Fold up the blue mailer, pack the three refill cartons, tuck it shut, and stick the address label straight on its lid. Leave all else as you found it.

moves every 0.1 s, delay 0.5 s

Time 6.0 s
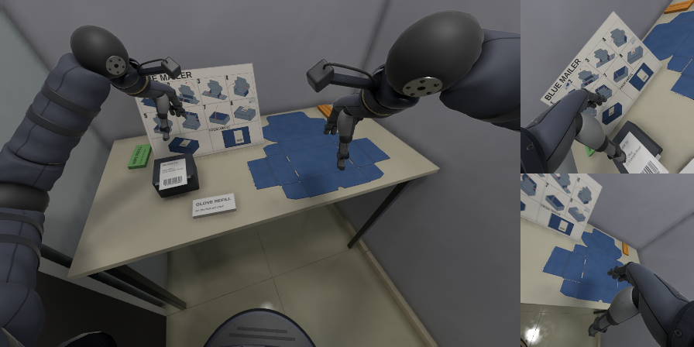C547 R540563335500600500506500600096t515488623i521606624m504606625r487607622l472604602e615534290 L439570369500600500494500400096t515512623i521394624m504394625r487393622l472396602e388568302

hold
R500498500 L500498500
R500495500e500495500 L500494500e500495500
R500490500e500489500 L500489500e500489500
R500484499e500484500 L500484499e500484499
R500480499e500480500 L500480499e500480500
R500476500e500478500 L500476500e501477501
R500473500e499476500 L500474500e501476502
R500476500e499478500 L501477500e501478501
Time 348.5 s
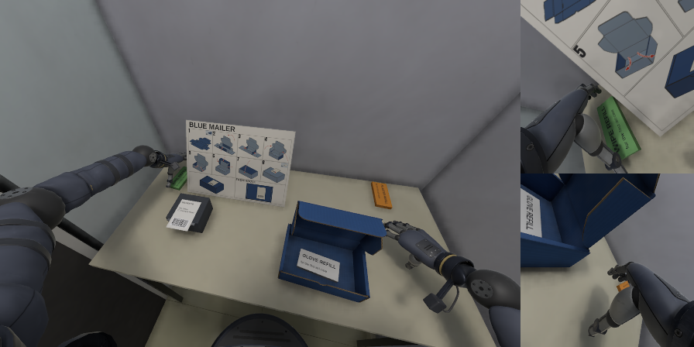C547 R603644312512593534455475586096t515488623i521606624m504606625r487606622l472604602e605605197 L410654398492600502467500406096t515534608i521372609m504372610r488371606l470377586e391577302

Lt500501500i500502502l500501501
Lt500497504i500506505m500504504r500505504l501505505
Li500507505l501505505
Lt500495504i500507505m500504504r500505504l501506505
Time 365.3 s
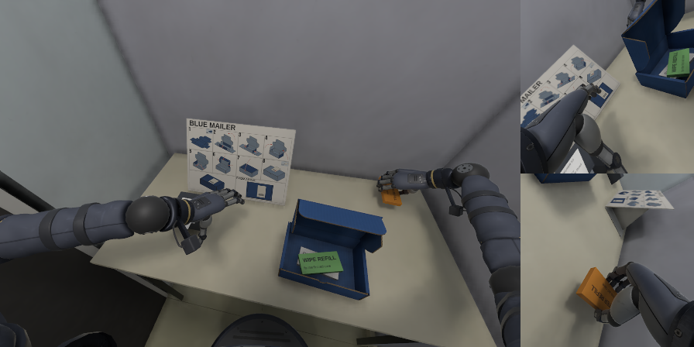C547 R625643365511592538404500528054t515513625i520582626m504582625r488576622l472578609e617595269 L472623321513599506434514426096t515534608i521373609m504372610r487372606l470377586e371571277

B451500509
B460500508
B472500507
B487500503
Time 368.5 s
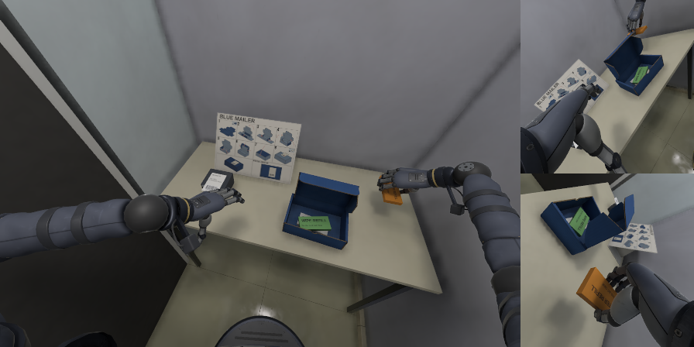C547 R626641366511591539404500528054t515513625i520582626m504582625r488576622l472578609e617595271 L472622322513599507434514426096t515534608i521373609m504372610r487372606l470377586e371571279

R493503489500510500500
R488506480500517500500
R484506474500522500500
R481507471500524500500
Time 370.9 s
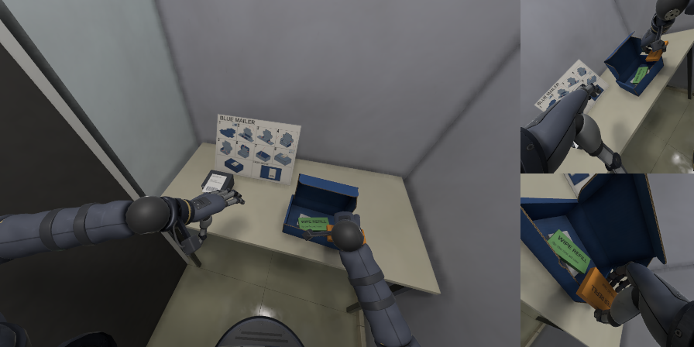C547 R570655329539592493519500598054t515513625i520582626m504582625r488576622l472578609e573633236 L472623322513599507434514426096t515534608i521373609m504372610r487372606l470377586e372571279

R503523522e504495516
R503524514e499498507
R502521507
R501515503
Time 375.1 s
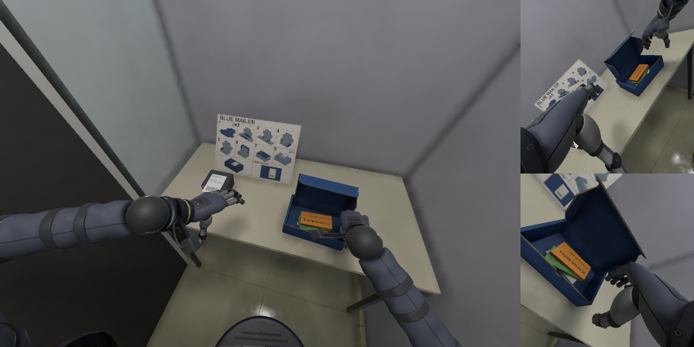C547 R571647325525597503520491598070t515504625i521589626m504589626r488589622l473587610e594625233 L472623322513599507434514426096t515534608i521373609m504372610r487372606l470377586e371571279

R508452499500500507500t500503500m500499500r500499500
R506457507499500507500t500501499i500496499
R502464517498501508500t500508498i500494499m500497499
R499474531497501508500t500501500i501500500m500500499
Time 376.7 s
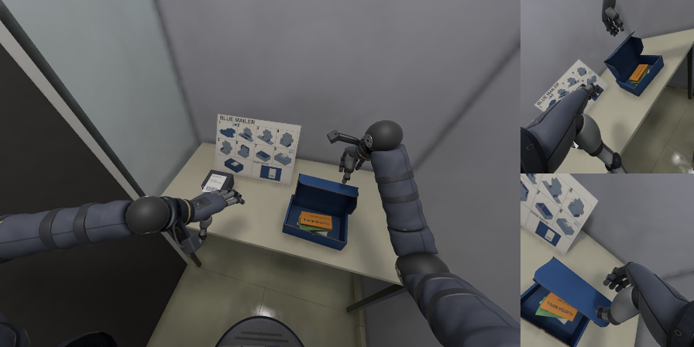C547 R569614362496599486525515596043t515518625i521576626m504576625r488576622l472579609e587611284 L472623322513599507434514426096t515534608i521373609m504372610r487372606l470377586e371571279

R499501500
hold
hold
Lt500499501i500501501
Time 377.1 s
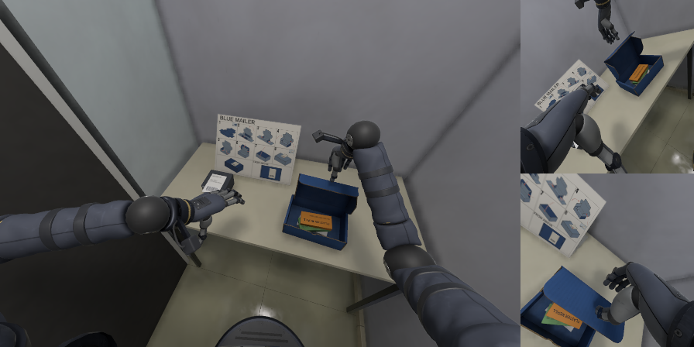C547 R562619367496599485525516595043t515518625i521576626m504576625r488576622l472579609e582610288 L472623322513599507434514426096t515534608i521373609m504372610r487372606l470377586e371571279

Lt500495505i500506506m500503503r500501501
Lt502489509i500512510m500510508r500506506l500503503
Lt501484512i500517513m500517512r500514511l500505506
Lt500483511i500514509m500513510r500516512l501513513
Lt501488507i500511506m500513508r500511508l502516513
Lt499493503r500510505
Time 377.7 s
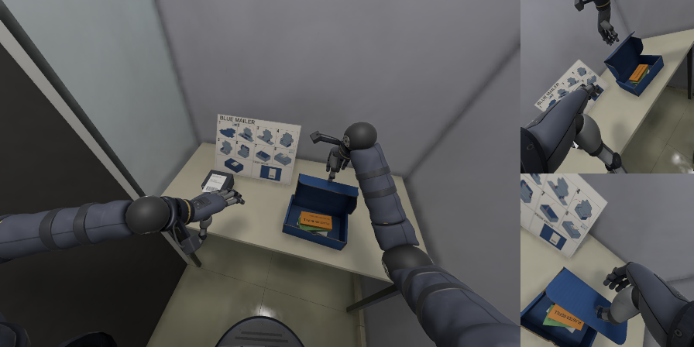C547 R561619367496599485525516595043t515518625i521576626m504576625r488576622l472579609e581611288 L472623322513599507434514426096t515534608i521373609m504372610r487372606l470377586e371571279

Lm500505502
hold
R500502500 Lt499500500
R500506500
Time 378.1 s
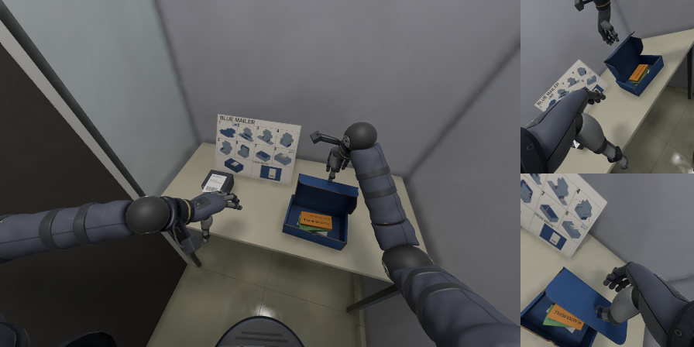C547 R561619367496599485525516595043t515518625i521576626m504576625r488576622l472579609e581611288 L472623322513599507434514426096t516516622i521390622m504387622r487386618l470386595e371571279

R499510498
R499513495
R498515493
R497515492
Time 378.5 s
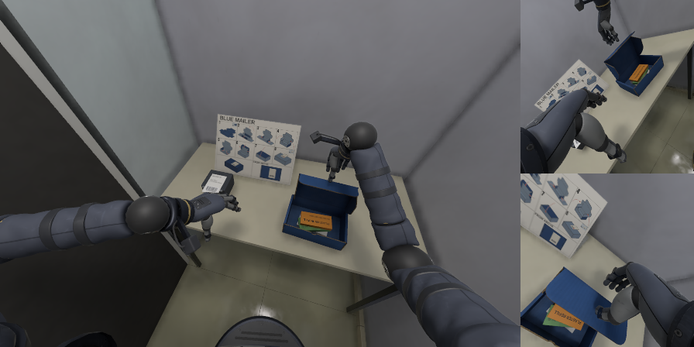C547 R561620367496599485525516595043t515518625i521576626m504576625r488576622l472579609e581611288 L472623322513599507434514426096t516512623i521394624m504393625r487393621l472395602e371571279

R497515493
R498515494
R499516496
R500517498
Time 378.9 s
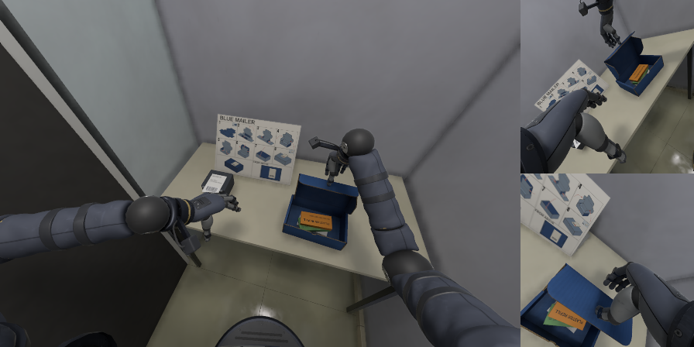C547 R561624366496599485525516595043t515518625i521576626m504576625r488576622l472579609e581613286 L472623322513599507434514426096t515512623i521394624m504393625r487393621l472395602e371571279

R500516500t500502499
R500513501
R501509501
hold
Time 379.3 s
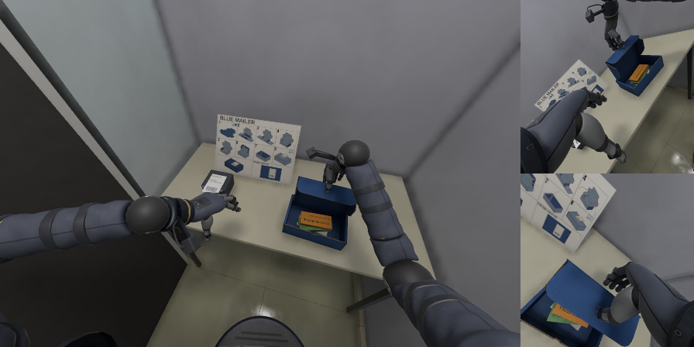C547 R560631363496599485525516595044t515517625i521576626m504576625r488576622l472579609e581616281 L472623322513599507434514426096t515512623i521394624m504393625r487393621l472395602e371571279

Rt500504500
hold
hold
Ri500491500m500490500r500488500
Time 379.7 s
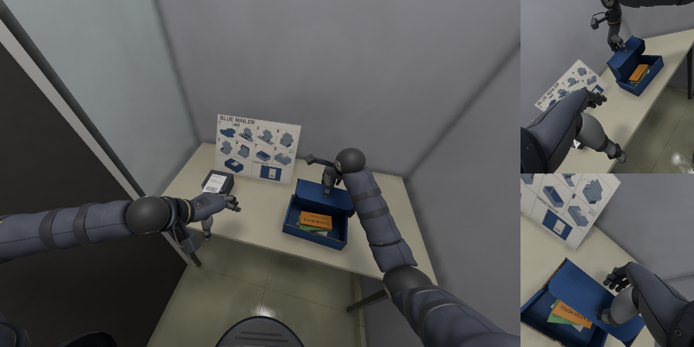C547 R560636363496599485525516595045t515516624i521576626m504576625r488576622l472579609e581618279 L472623322513599507434514426096t515512623i521394624m504393625r487393621l472395602e371571279

hold
Ri500493500r500488500
hold
Rr500498500
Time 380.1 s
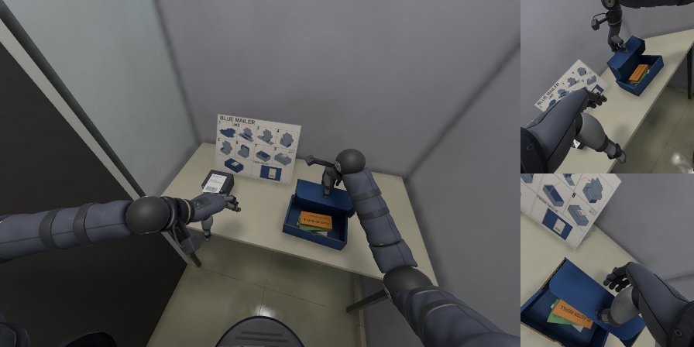C547 R560637363496599485525516595045t515516624i521576626m504576625r488576622l472579609e581618279 L472623322513599507434514426096t515512623i521394624m504393625r487393621l472395602e371571279

hold
hold
Rt500504500
hold
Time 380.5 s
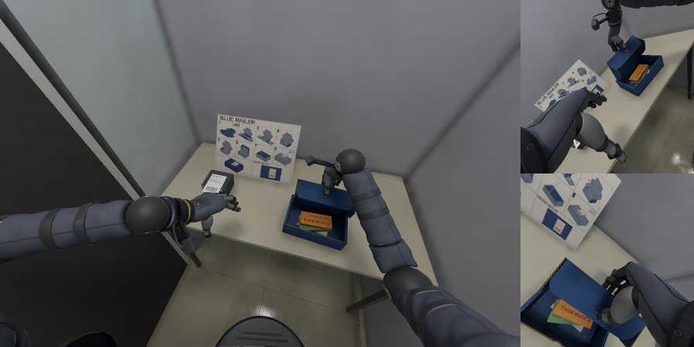C547 R560637363496599485525516595036t515517624i521567626m504566625r488564622l472579609e581618279 L472623322513599507434514426096t515512623i521394624m504393625r487393621l472395602e371571279

hold
R499503498504500499500
R498504494507500498500
R497506488510500497500
R496507485514500497500
R495509484515500496500
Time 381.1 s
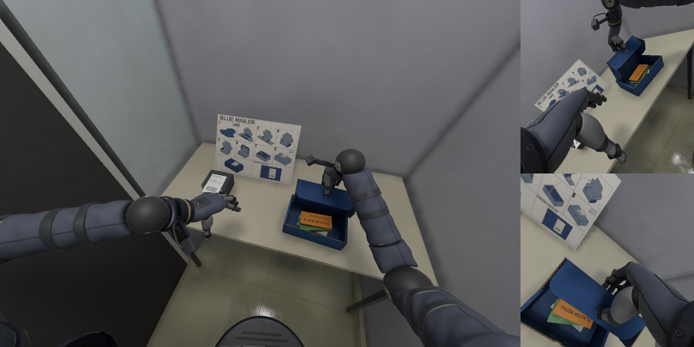C547 R560637363496599485525516595035t515517624i521567626m504566625r488563622l472579609e581618279 L472623322513599507434514426096t515512623i521394624m504393625r487393621l472395602e371571279

R495510484515500496500
R495510485515500496500
R495511486515500496500
R496511486515500496500i500499499r500498499
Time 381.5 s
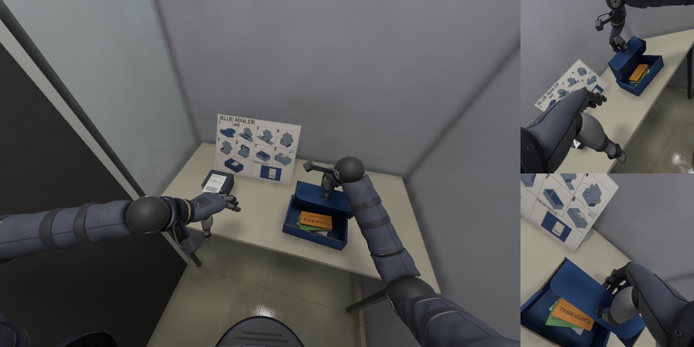C547 R559638361499600494526506596034t515518624i521567626m504566625r488563622l472579609e582621272 L472623322513599507434514426096t515512623i521394624m504393625r487393621l472395602e371571279

R496512487515500496500i499498499m500498499r499497499
R497510490512500497500r499497498
R498508493509500498500i499498500m500497499r500496498
R499505497i500498500
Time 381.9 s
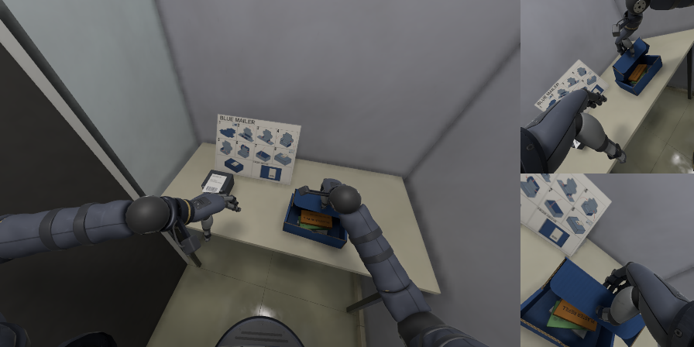C547 R557641354504599516525483595034t515518624i521568626m504567626r488564622l472579609e584627257 L472623322513599507434514426096t515512623i521394624m504393625r487393621l472395602e371571279

Rr501497500
Ri502500501m500499500r502498501
R500501500
R500501500501500500500
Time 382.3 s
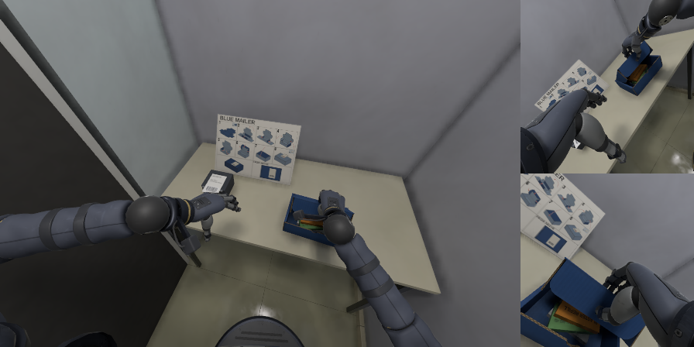C547 R555645350510593536524463590034t515518624i521567625m504566625r487563621l472579609e584629242 L472623322513599507434514426096t515512623i521394624m504393625r487393621l472395602e371571279

R499504499503500499500e502500495
R499507497505500498500
R498511494509500497500
R497514492512500496500
R497515491513500495500
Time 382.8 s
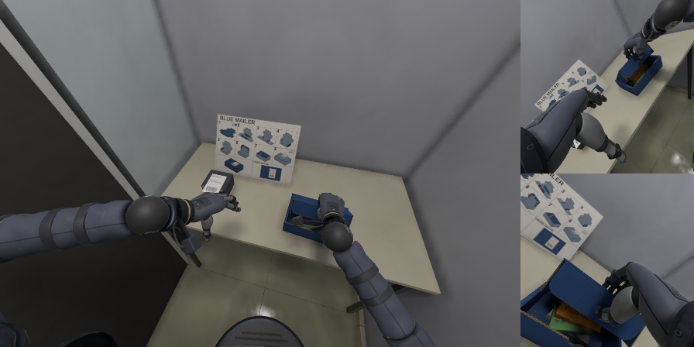C547 R555646349511591539524459588034t515517624i522567626m504565625r488562622l472579609e583630239 L472623322513599507434514426096t515512623i521394624m504393625r487393621l472395602e371571279

R497515492512500496500
R498513494510500497500
R498509496507500497500
R499505498504500499500
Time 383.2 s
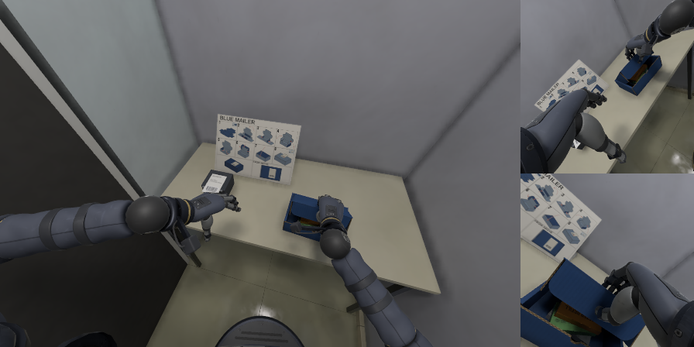C547 R554648348513588547522452585034t516517624i522567626m504565625r489562622l472579609e583630235 L472623322513599507434514426096t515512623i521394624m504393625r487393621l472395602e371571279

hold
hold
hold
R500502500
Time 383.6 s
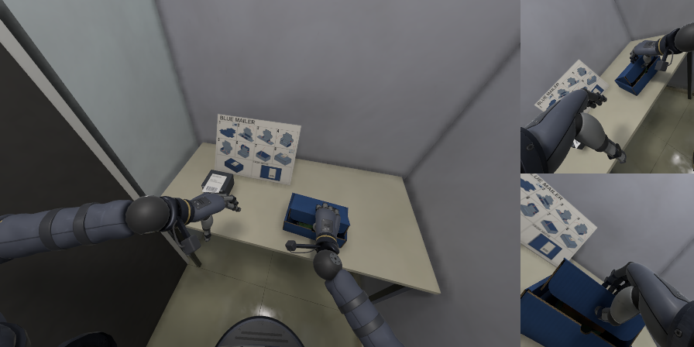C547 R553653345518577561519437575034t516517624i522567626m504565625r489562622l472579609e577631225 L472623322513599507434514426096t515512623i521394624m504393625r487393621l472395602e371571279

R500505499499500501500
R499506498495500503500
R499506498492500504500
R500505499490500504500i498500499m500501500r498501499
R500504499488500504500i497502499r497501498
